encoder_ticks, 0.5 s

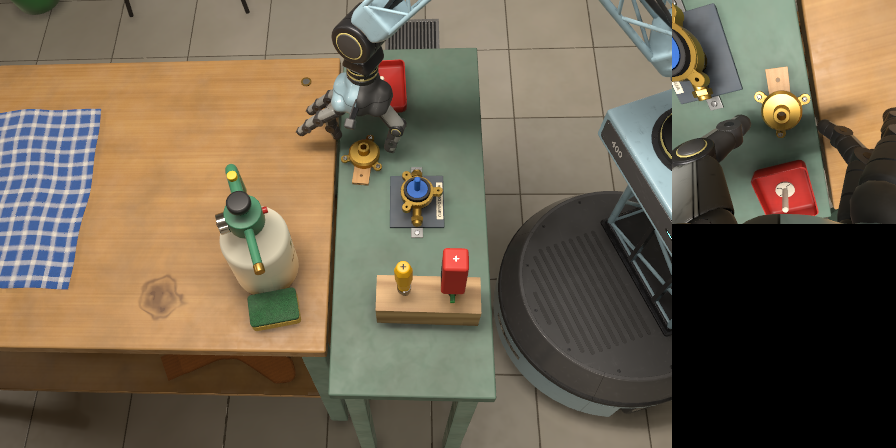R joints 31 35 -5 112 20 35 -15, 581 -316 59, 9 12 -99, 80 -60 0, 92, tips 0 -58 176, 30 124 157, 0 57 178, -30 125 157. Torso joints 468. Camera 786 477 1315, -6 -44 -89, -95 31 -9
2403,2441,1993,3327,2276,2442,1877,92,0,-58,176,30,124,157,0,57,178,-30,125,157,468

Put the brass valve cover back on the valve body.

2403,2476,2006,3327,2287,2404,1872,60,0,-45,176,30,124,157,0,38,178,-30,126,157,468
